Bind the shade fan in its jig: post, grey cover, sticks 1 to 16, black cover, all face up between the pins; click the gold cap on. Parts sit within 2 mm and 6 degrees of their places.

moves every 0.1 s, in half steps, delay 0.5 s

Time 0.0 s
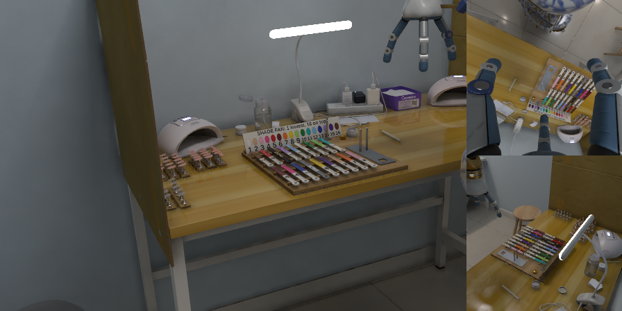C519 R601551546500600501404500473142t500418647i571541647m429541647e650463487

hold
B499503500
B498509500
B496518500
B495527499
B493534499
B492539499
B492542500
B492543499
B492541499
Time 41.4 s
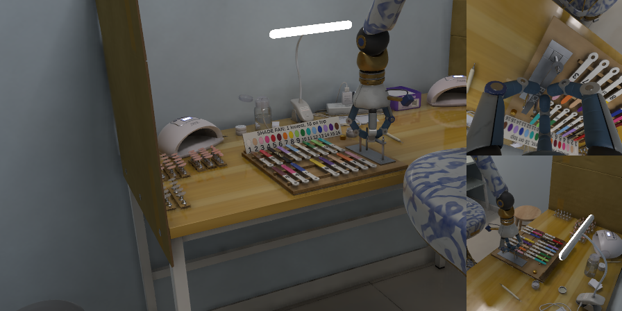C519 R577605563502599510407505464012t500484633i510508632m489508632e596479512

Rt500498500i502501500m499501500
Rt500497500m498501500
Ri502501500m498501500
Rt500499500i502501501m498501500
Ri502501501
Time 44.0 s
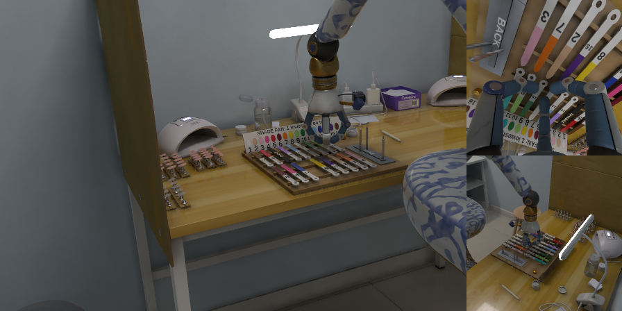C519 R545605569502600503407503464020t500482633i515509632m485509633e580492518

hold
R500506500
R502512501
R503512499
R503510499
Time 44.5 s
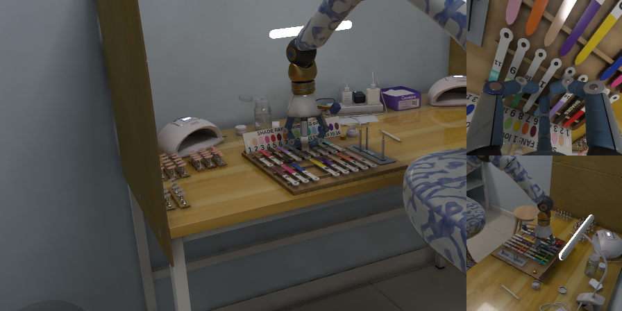C519 R538609575502600501407502464020t500482633i515509632m485509633e577499522

hold
hold
Rt500503500i498498500m502498500
Rt500505500i496497500m504497500
Rt500505500m504497500
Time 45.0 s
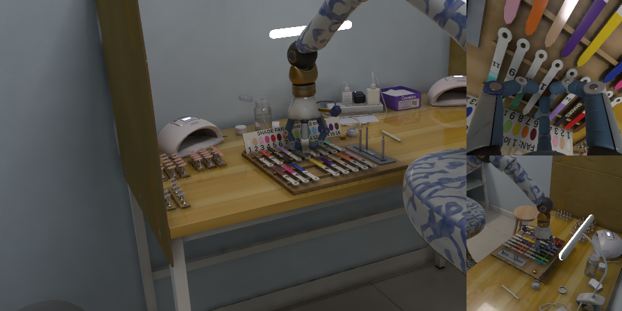C519 R538611575501600501407502464020t500482633i515509632m485509633e576500522

Rt500500499i496497500m501500500
Rt500500499i495496499
Ri495496499
Rt500503499i499498498m503497498
R500500500
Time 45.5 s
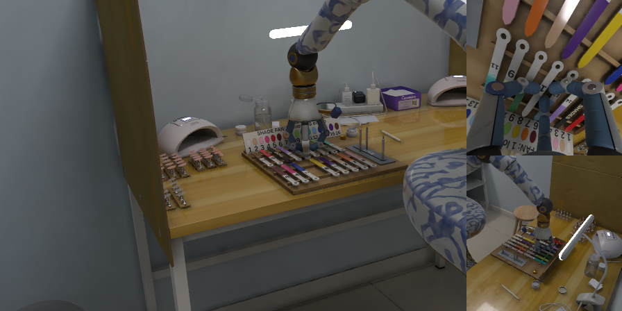C519 R538612575501600501407502464015t500485633i513508633m487508634e576500523

hold
hold
R500494500m500498499
R503486499
R517476492501500498500t500503498i499498499m501498499
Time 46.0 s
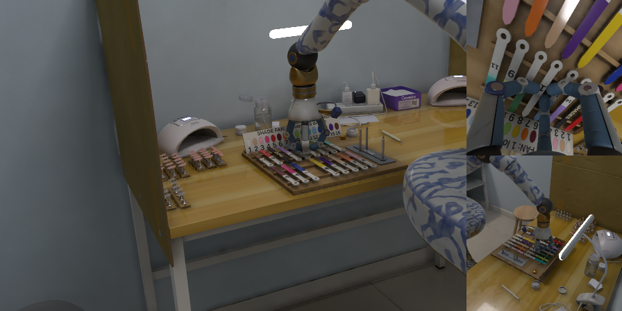C519 R538612575501600501407502464012t500484633i510507633m489508633e576500523

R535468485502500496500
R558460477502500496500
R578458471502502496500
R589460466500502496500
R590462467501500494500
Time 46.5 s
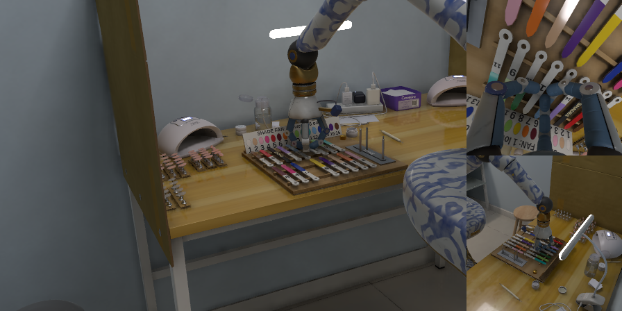C519 R540609574502600501407502464012t500484634i510507632m490507632e577498521

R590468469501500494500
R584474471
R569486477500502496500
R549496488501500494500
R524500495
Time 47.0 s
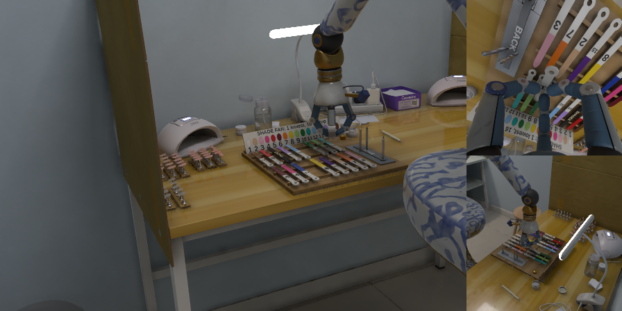C519 R559599567505600503407506465010t500484633i510508632m490506631e588483513

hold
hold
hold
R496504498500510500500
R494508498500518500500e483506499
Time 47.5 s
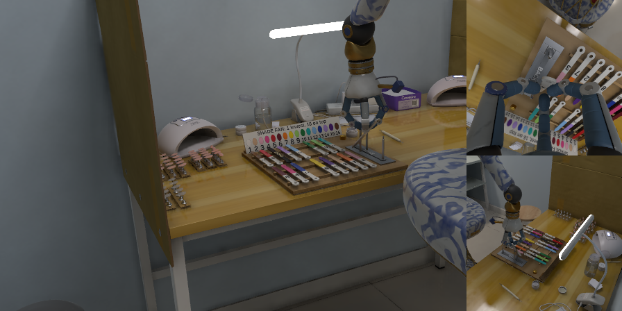C519 R574596562508600504407509465010t500484633i510508632m490506631e595477507

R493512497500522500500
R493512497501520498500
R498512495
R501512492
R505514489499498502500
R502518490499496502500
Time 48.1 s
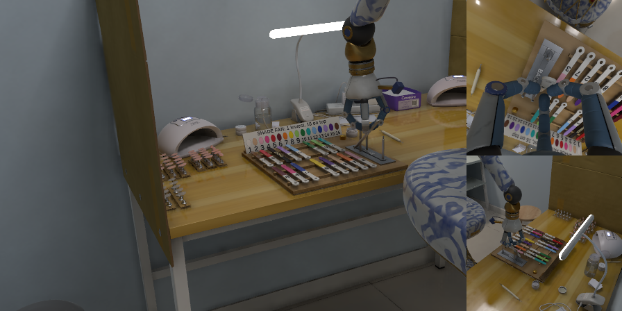C519 R574597562509600503404510473010t500484633i510508632m490506631e592478508

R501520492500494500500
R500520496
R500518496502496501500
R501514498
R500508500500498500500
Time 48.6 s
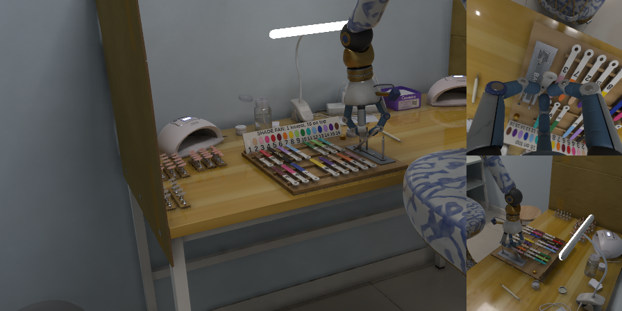C519 R574601560509600502403510479010t500484633i510508632m490506631e591479508

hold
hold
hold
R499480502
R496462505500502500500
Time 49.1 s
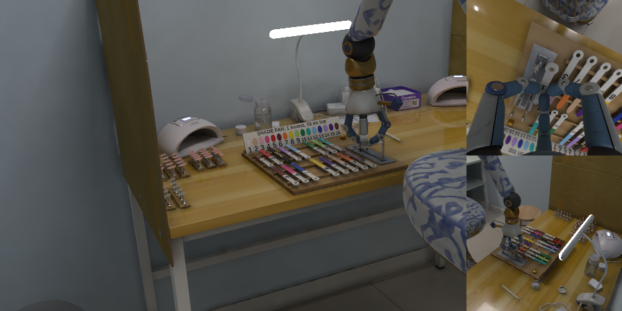C519 R574606559509600503404510476010t500484633i510508632m490506631e590481510

R492448508500504500500
R486446512
R477448518500502500500
R466456523500502500500t500502499i499497498
R458468526500504500500
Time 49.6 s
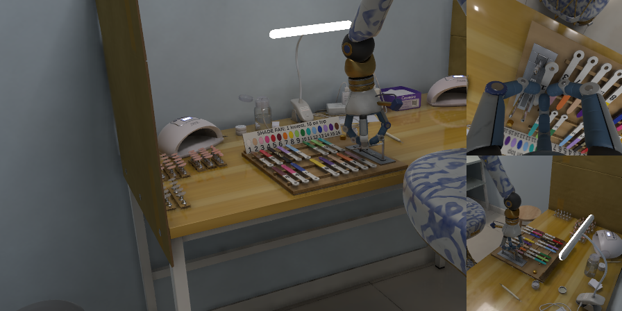C519 R573603559509600503404510475010t500484633i510508632m490506631e591479508

R454478530
R452486531500502500500
R449492532500502500500
R447498532
R447502532500504500500
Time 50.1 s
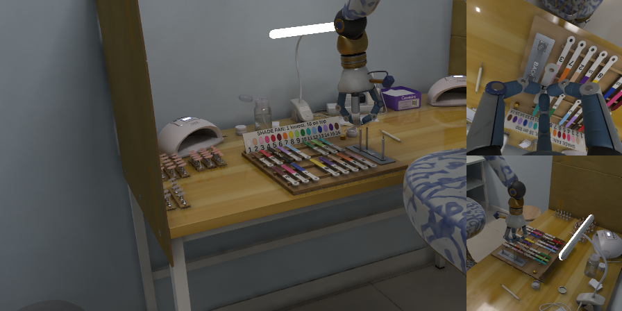C519 R568590563509600503403510478010t500484633i510508632m490506631e591477506

R448504530
R446504529
R445504526501502503500
R448506525
R454508521502504501500
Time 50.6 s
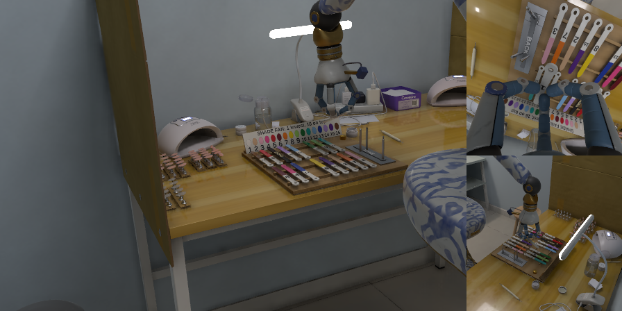C519 R554588571510599503403510480010t500484634i509507631m490506631e584484512

R462506516
R476504509
R492500503
hold
hold
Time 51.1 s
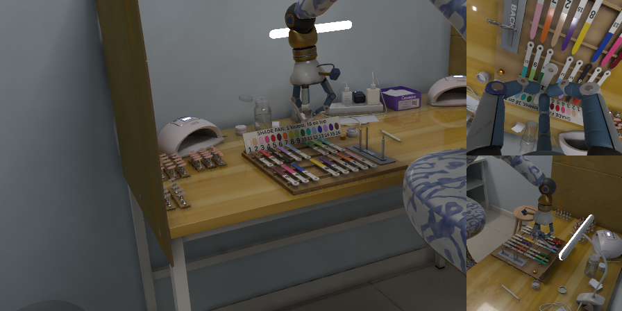C519 R541589578509600502402510482010t500484634i509507631m490506631e577494517

hold
hold
R506518487505502504500
R510536476509502510500
R511552474512502512500
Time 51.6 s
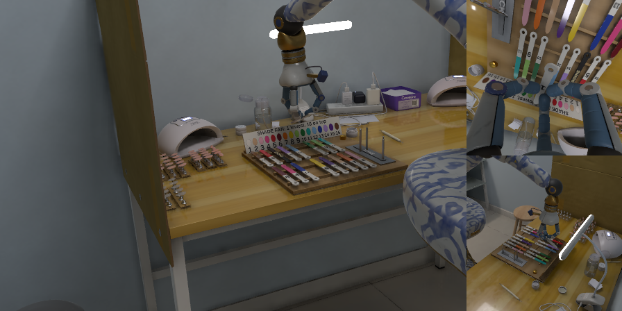C519 R537590580509600503402510484010t500484634i509507631m490506631e575496518

R508560482514504513500
R505564489514504513500i500497500
R503554493512502512500
R502540496508502508500
R500526500
R500518500500500500500
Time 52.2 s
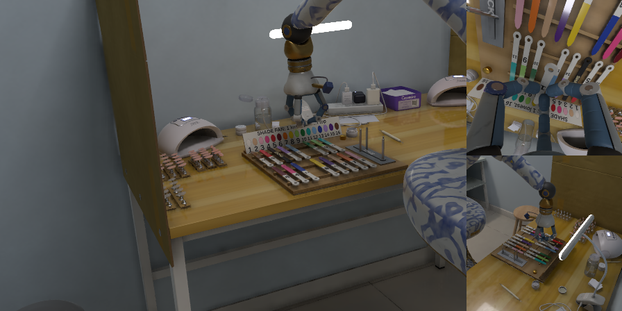C519 R538598576503600509401504485010t500484634i509507631m490506631e577492515

R500512500i499498499
R500506500t500501500i500499500
R500502500t500499500i501500500
Rt500498500i501501500m499501500
Rt500497500i502501500m498501500
